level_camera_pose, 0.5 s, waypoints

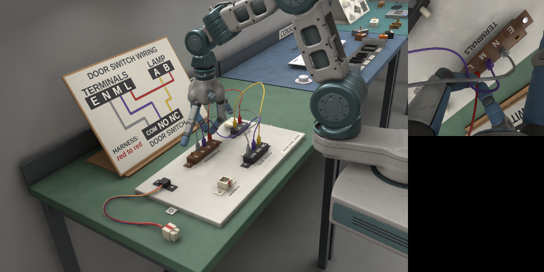R -26 525 1031, 0 100 0, -81 0 58, 1, tips 0 -9 156, 119 0 143, 0 11 157, -115 0 145. Base. Camera 601, -4 47 88, 100 8 0
R493631508500600500419500558001t500500500i500500500m500500500r500500500 B500500500

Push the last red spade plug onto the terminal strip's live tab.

R493633508500600500419501558000t500506497i499500501m500489495r503500502
